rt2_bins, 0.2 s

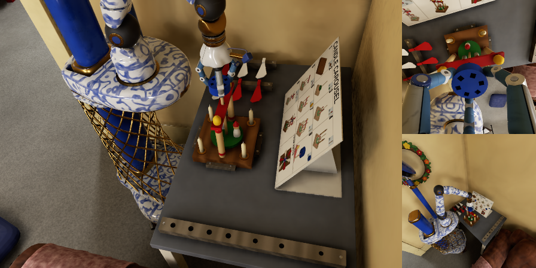R 420 -22 1049, -2 0 -100, -43 -91 0, 57, tips 0 -36 146, 33 18 146, -32 19 146. Base. Camera 839 -630 1694, -43 49 -75, 84 52 -14

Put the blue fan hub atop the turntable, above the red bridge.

0 130 128 126 128 128 128 179 128 128 128 128 128 128 128 128 128 128 128 128
